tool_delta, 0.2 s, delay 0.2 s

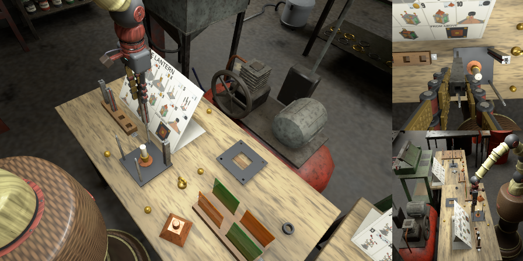R -147 562 572, 0 100 0, 66 0 -75, 21. Camera 863, 5 79 61, 100 -6 0

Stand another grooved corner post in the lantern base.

R501500555500499501491
